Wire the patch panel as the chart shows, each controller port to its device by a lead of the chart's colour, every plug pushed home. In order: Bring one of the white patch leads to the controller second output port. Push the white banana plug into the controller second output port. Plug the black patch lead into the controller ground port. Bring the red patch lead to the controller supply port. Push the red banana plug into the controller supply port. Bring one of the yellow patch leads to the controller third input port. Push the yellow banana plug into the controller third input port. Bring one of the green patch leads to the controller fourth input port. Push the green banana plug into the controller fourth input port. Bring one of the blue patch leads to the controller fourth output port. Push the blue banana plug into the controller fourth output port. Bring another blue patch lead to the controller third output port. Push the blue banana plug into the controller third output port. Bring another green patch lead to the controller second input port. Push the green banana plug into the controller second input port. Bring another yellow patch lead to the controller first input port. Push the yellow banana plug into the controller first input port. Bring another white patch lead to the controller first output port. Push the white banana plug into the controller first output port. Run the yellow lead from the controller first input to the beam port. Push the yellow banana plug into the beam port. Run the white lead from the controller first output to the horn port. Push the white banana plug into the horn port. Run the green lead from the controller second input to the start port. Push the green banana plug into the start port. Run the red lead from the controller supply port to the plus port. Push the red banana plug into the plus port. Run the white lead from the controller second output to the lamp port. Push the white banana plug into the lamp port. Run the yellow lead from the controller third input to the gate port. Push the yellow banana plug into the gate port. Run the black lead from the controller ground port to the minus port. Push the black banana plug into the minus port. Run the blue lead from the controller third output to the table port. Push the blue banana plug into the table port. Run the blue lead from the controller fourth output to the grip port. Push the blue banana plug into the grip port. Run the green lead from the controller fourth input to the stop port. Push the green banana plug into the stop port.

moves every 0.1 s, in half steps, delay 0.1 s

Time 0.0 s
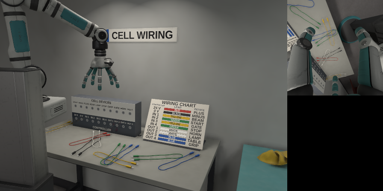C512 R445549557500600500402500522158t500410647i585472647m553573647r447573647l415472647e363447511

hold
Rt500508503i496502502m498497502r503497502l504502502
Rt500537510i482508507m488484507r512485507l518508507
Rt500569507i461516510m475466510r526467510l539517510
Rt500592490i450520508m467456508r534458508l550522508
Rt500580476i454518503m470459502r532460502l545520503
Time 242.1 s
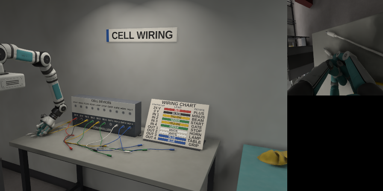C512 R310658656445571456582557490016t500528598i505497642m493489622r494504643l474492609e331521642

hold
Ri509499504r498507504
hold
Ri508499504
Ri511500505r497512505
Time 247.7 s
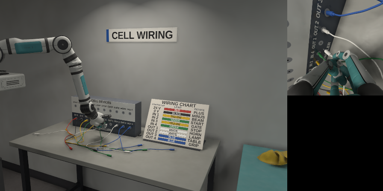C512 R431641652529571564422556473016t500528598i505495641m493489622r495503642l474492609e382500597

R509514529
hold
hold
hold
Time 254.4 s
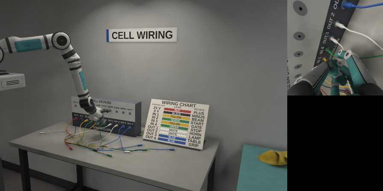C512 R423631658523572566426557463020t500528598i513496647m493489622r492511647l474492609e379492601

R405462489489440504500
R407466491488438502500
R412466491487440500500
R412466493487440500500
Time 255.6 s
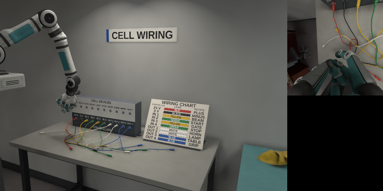C512 R362610652463587533514541410021t500528598i513496647m493489622r492511647l474492609e359461607

R474490496
hold
R499498498500500500500
hold
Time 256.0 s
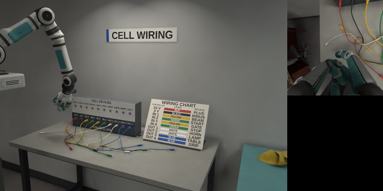C512 R357608652462587533515541410021t500528599i513496647m493489621r492511647l474492609e355458608

hold
R486516509
R470532518501496502500
R458546527504478505500
R453552531507458508500
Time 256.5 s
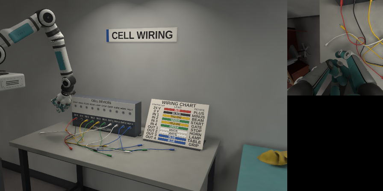C512 R353613655460586532518541411021t500528598i513496647m493489622r492511647l474492609e355464613

R454554529508444512500
R458550527507440515500
R460546527505438515500
R460546527503438516500
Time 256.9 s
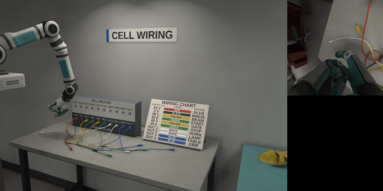C512 R344623661444581518545547424021t500528598i513496647m493489622r492511647l474492609e356477622

R459548529501438516500
R459552529500440515500
R462560526500450513500
R467564523499462509500
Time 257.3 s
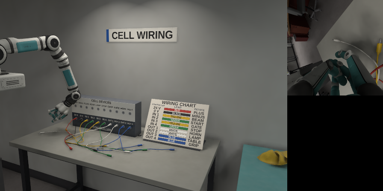C512 R334634666433574489568555452020t500528598i513496647m493489622r492511647l474492609e350498633

R481558512499480504500
R492548502501494502500
R499526498
hold
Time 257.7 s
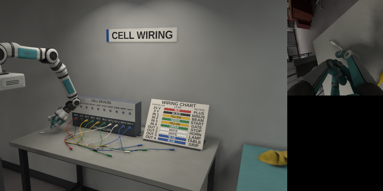C512 R330647669433570476574557464021t500528598i513496647m493489622r492511647l474492609e346516636

hold
R499498498
hold
hold
hold
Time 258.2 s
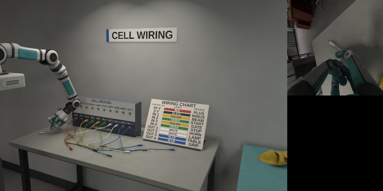C512 R330648670433570476573557464021t500528598i513496647m493489622r492511647l474492609e345517636

hold
hold
R503498497
hold
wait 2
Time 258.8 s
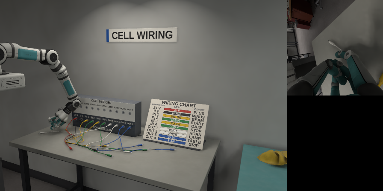C512 R330648669433571476573557464021t500528598i513496647m493489622r492511647l474492609e346517636

R485510500
R471522501500498500500
R458536500
R458542498
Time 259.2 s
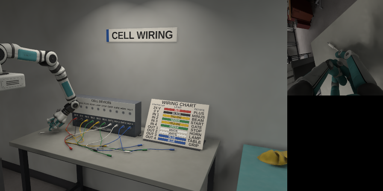C512 R326651670433570476574557464021t500528598i513496647m493489622r492511647l474492609e344519637

R470534497
R489520497502500499500
Ri502500501
Ri506501502r502506501
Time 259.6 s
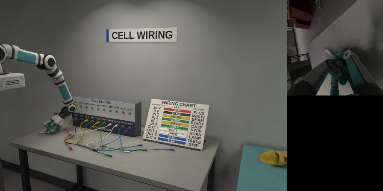C512 R321657670433571476574557465020t500528599i510494645m493489621r491508646l474492609e340525638

R499504496i509503504r503510503
Ri513505505r503513503
Ri514506505r502515505
Ri515506505r501516505
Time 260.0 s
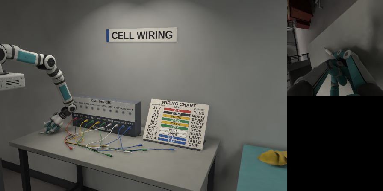C512 R321657670433570476574558465020t500529598i511495645m493489622r491509645l474492609e340525638

hold
hold
Ri492503497r506494497
Ri488505492r509490492
hold
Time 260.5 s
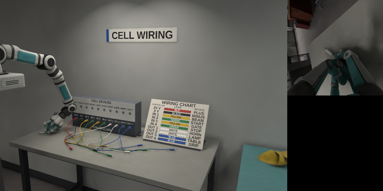C512 R321657670433570476574558465019t500528599i509496645m493489621r492508645l474492609e340525638

Ri494503495r505495495
Ri495502497r504497497
Ri491505493r507493494
Ri490505493r508493493
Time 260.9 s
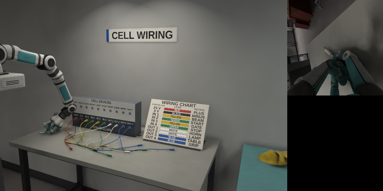C512 R321658670434571476574557465016t500529598i506496642m493489622r494504643l474492609e340526638

Ri490505492
hold
hold
hold
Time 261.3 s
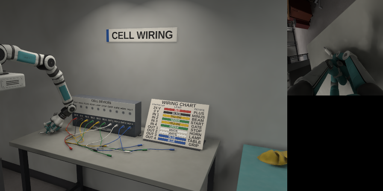C512 R321658670434571476574557465016t500528598i505496642m493489622r494503642l474492609e340526638

hold
hold
hold
R500484492500502500500
R497468484500506500500
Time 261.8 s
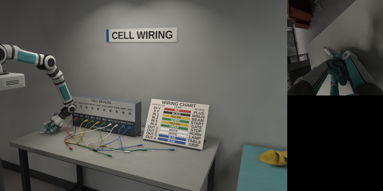C512 R321658670434571476574557465016t500528598i505496642m493489622r494503642l474492609e340526638

R497450476500510500500
R498438467500512500500
R502428458500514500500
R504422451500514500500
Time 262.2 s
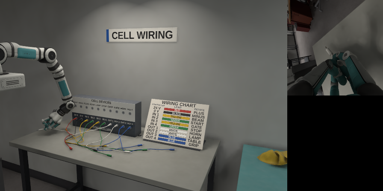C512 R320648665432571480572557460016t500528598i505496642m493489622r494503642l474492609e343512638

R506422446500516500500
R510426443501516502500
R512426442499516502500
R515424445498516501500
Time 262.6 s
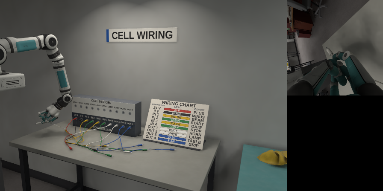C512 R321632654431571489566557452016t500528597i505496642m493489622r494503642l474492609e348491633

R516422449500514500500
R518422455500514500500
R519418461499516502500
R521416466499516502500
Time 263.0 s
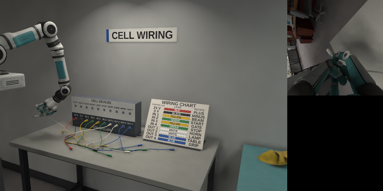C512 R324615644430571498560557444016t500528598i505496642m493489622r494503642l474492609e351473623

R523414472498514501500
R522414475498514501500
R521418479501514502500
R521422481501514502500
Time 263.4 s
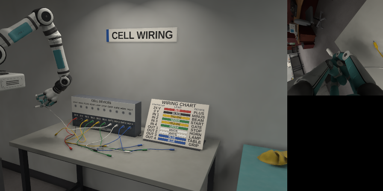C512 R329597638430571506553557437016t500528598i505496642m493489622r494503642l474492609e351456610

R519436486498512501500
R514452490498508501500
R506474494
hold
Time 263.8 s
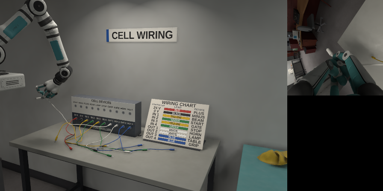C512 R333583635431571512547557432016t500528598i505496642m493489622r494503642l474492609e347445600

hold
hold
hold
hold
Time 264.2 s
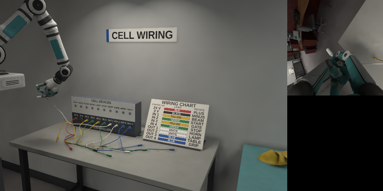C512 R334582635430571512547557432016t500528598i505496642m493489622r494503642l474492609e347445599

hold
hold
R493518498
R487540498500496500500
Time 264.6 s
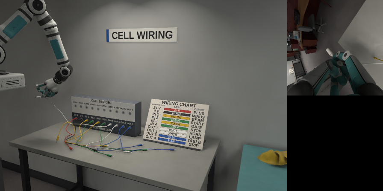C512 R334582635430571512547557432016t500529598i505496642m493489622r494503642l474492609e347445599

R480560498500490500500
R474576497502488499500
R471584494502488499500
R471588494500488500500
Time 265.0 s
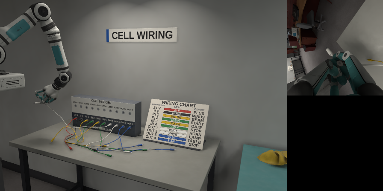C512 R330595635430571508550557435016t500528598i505496642m493489622r494503642l474492609e351454607

R472588496500488500500
R470590499501488498500
R472590498501488498500
R472590498502488499500
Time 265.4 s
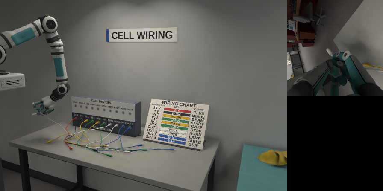C512 R323615635429570501556557440016t500528598i505496642m493489622r494503642l474492609e355470619

R477590501502488499500
R480590504499488498500
R486590509499488498500
R488590510502488499500
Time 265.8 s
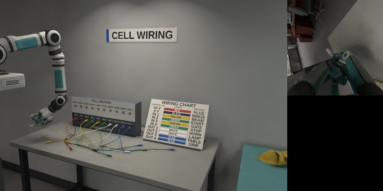C512 R318635635429570494562557446016t500528598i505496642m493489622r494503642l474492609e355490628

R492580509502490499500
R497566505501492498500
R501548502
R500532500
